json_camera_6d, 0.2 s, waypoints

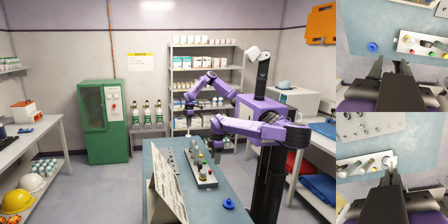R 153 89 1461, 0 95 32, -12 -32 94, 11. L 254 252 1063, 1 95 32, -9 -32 94, 48. Base. Camera 792, -1 -95 -32
{"right": {"position": [0.153, 0.089, 1.461], "rotation": [-0.993, 0.042, -0.114, -0.122, -0.322, 0.939], "gripper": 0.011}, "left": {"position": [0.254, 0.252, 1.063], "rotation": [-0.996, 0.035, -0.081, -0.088, -0.318, 0.944], "gripper": 0.048}, "base": [0.000, 0.000, 0.000]}

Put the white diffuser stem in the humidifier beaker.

{"right": {"position": [0.182, 0.096, 1.434], "rotation": [-0.992, 0.051, -0.111, -0.122, -0.315, 0.941], "gripper": 0.000}, "left": {"position": [0.253, 0.251, 1.063], "rotation": [-0.996, 0.034, -0.081, -0.088, -0.318, 0.944], "gripper": 0.048}, "base": [0.000, 0.000, 0.000]}
